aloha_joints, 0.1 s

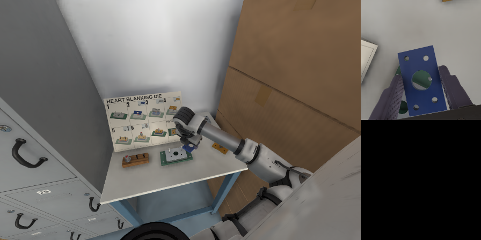R joints 98 88 -80 128 -104 101 94, 576 -277 95, 13 -29 -95, -92 -39 -1, 49. Torso joints 622. Base. Camera 246 -40 575, 69 -36 -63, -47 -89 0
[1.717, 1.535, -1.391, 2.241, -1.813, 1.755, 1.638, 0.45, 0.622, 0.000, 0.000, 0.000]

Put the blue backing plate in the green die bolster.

[1.657, 1.713, -1.461, 2.293, -1.695, 1.718, 2.033, 0.34, 0.622, 0.000, 0.000, 0.000]
